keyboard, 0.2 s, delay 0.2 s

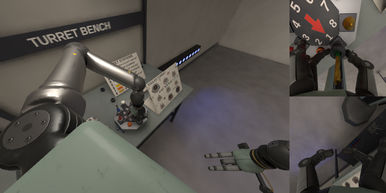R 393 549 50, -6 100 0, -100 -6 3, 18, tips 0 -19 129, 23 102 129, 0 17 131, -23 102 129. L -45 628 326, -2 100 0, 99 2 -12, 34, tips 0 27 144, 23 -85 142, 0 -25 146, -23 -85 142. Base. Head 32 50. Camera 752, 0 77 64, 100 0 0

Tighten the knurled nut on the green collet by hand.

R> x1 L> e24 x15 thumb 0 1 1 index 0 2 1 ring 0 2 1
